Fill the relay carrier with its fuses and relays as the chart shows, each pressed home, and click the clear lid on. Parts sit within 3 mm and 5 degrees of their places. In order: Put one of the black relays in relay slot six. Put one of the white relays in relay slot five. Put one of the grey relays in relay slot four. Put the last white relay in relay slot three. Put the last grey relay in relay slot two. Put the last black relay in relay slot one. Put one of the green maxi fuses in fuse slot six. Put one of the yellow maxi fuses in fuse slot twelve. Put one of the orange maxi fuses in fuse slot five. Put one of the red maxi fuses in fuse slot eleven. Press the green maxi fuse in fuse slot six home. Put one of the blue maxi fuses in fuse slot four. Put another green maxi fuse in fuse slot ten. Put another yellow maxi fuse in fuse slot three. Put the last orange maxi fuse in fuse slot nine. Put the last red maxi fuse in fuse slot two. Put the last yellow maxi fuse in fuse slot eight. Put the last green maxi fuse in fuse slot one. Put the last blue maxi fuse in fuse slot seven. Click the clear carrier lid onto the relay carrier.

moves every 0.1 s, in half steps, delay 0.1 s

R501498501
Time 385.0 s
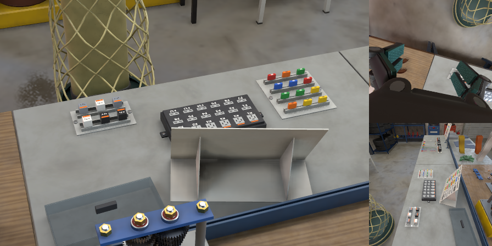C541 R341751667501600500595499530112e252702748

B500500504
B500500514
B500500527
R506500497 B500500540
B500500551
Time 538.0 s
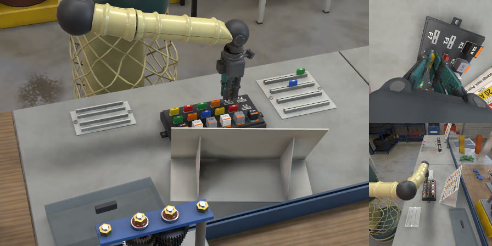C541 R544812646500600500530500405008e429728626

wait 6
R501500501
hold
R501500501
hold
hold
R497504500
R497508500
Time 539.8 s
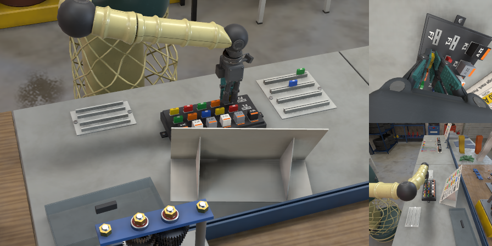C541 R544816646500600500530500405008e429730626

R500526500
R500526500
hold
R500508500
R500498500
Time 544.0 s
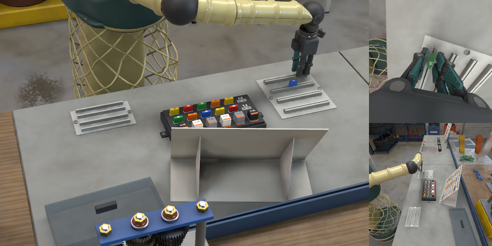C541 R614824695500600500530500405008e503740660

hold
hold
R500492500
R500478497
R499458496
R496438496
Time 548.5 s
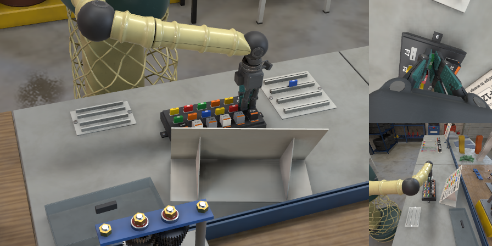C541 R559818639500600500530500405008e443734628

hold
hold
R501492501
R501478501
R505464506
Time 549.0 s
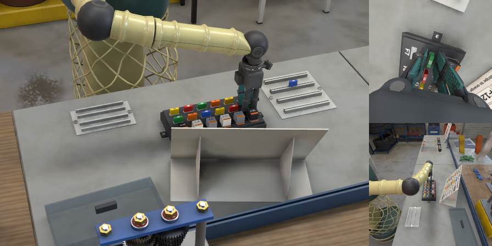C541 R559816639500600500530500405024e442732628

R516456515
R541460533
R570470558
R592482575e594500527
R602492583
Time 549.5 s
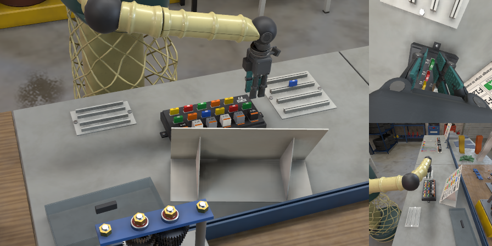C541 R567807647500600500530500405024e451728631

R603504584
R603512584
R599526583
R592540575
R569552556
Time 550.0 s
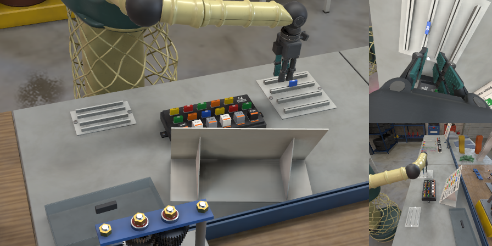C541 R594809669499600500530500405024e479731643

R539560532
R514554512
R503540503
R500524500
R500510500
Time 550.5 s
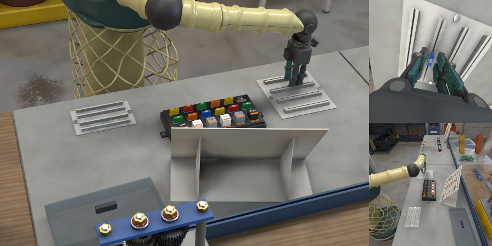C541 R604822678500600500530500405024e491739650

hold
hold
hold
R500500500500500500476
hold
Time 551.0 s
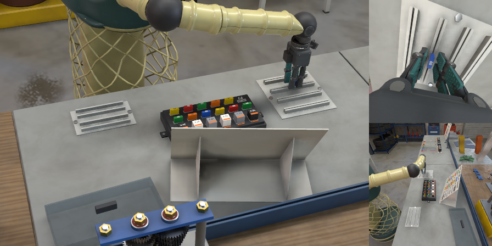C541 R604823678500600500530500405024e491739650

hold
hold
R500496500
R500484500
R500466497
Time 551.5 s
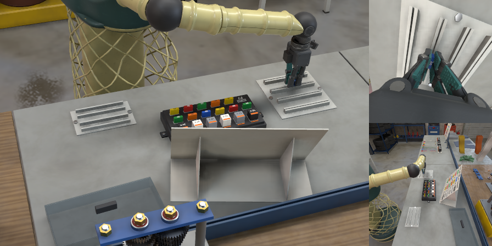C541 R604823678500600500530500405008e491739650

R496442496
R485424492
R453424476e449460471
R419436455
R394458440
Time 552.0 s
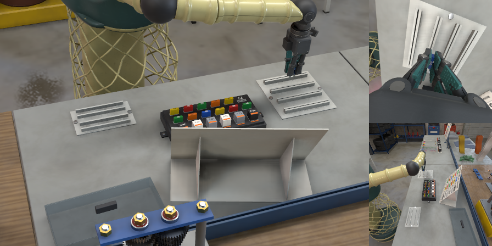C541 R598806674500600499530499405008e480729644

R385474435
R382490435
R382500435
R392516443e394508465
R410528450e409518473
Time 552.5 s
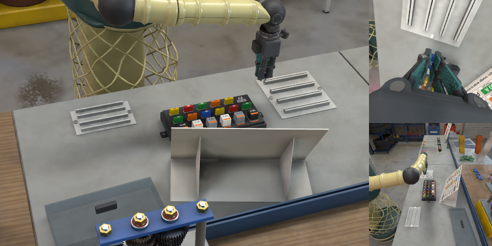C541 R567802656501600500530500405008e449725631

R437542465
R467548482
R487542495
R497528500
R500514500
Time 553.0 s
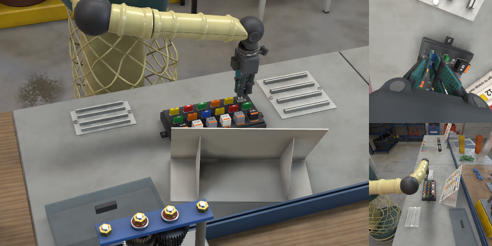C541 R556811650500600501530501405008e441730628

hold
hold
hold
hold
R499504501
R499508501
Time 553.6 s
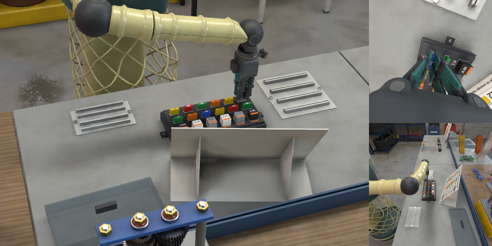C541 R556813650500600500530500405008e441730628

R500510500
R500510500
R500516500
R500522500
R500526500
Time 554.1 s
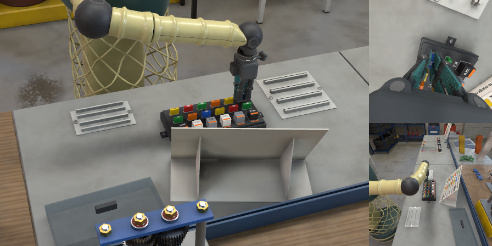C541 R556816649500600500530500405008e441732628

R500526500
R500526500
R500516500
R500508500
R500498500
R500496500
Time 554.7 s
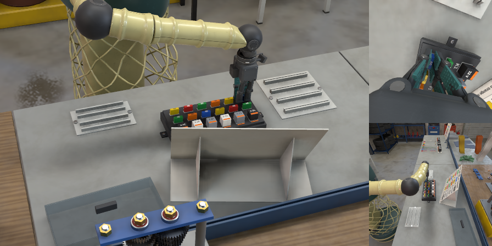C541 R556818649500600500530500405008e441733627

hold
hold
R500496500500500500521
hold
hold
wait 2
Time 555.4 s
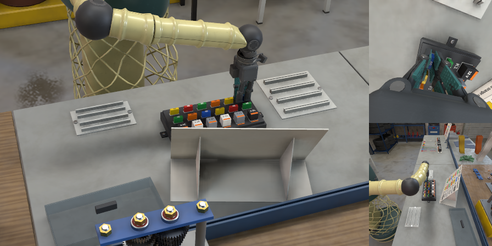C541 R556818649500600501530500405016e441732627

hold
R501494501
R501480501
R493468498
R480464494
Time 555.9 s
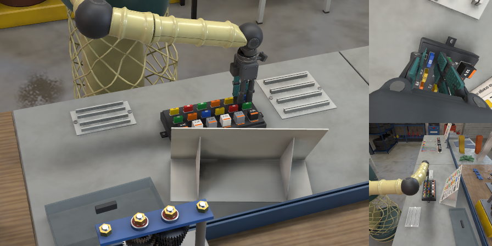C541 R556815649500600500530500405029e441731628

R458468484e453488494
R429476471e422492490
R402484460e398492491
R388490454500500500500e384498493
R387498455e384500499
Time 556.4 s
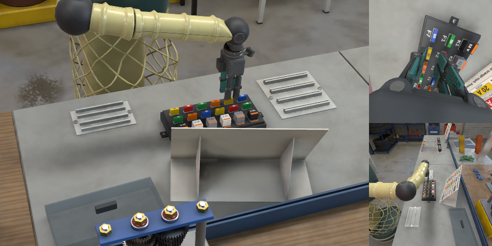C541 R541808643500600500530500405029e425727626

R392504458e391504503
R406510464e405506507
R426512471e428506508
R451516480e453508506
R476518489e482514501
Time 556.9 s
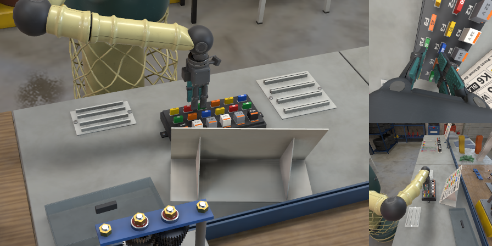C541 R515809632501600500530500405029e397729626

R493520498
R500518500499500501500
R501520501
R501522501
R501528501
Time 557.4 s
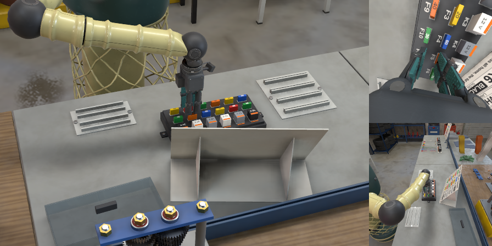C541 R512813631500600500530500405029e395731626

hold
R500518500
R500502500
R497490500
R490482498
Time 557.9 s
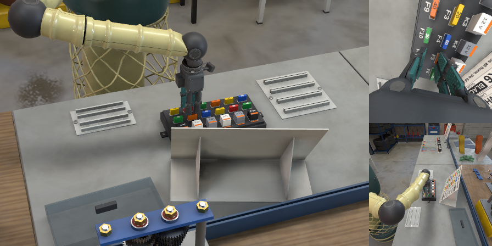C541 R512813631500600500530500405029e395731626

R472480493
R449490487
R445502485
R462510489
R483514497
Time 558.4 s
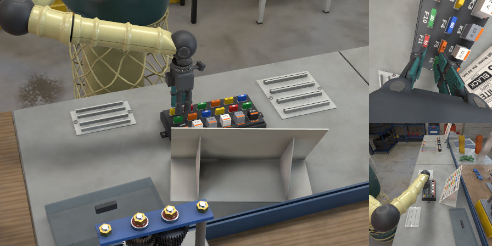C541 R501811628501600500530500405029e384730628

R497516500
R500518500e499514499
R500522500
R499526501
hold
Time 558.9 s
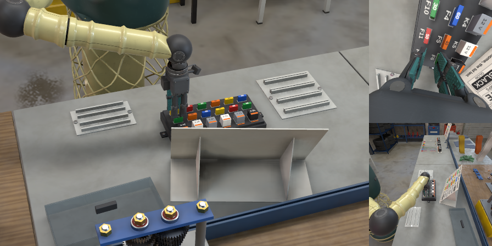C541 R500813627500600500530500405030e383732628

R500514500
R500492500
R500482500
hold
R500492503
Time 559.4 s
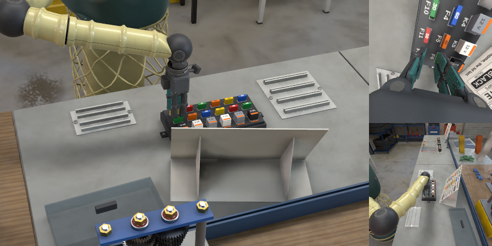C541 R500812627500600500530500405029e383730628

hold
hold
R496490490500500500517
R488480478
R472474452
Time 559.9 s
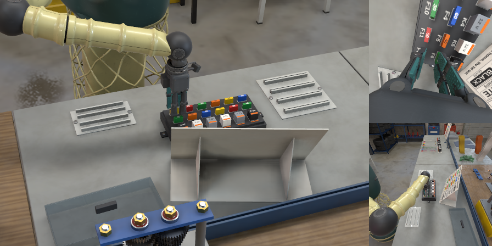C541 R500810626500600500530500405030e382730628

R454474428500498500500
R439480414e449506515
R432486410500498500500e451510515
R428490411e453506517
R429490413499498501500e457510516
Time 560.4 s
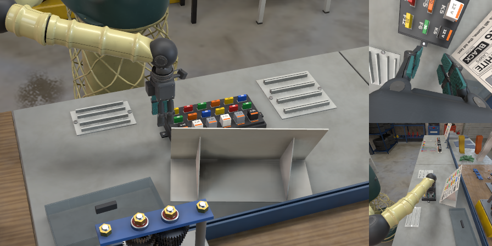C541 R488805607501600500531500405046e371730631

R429494413499498501500
R429496410499498501500
R431498403499498501500
R436500396499498501500
R439504385499498501500
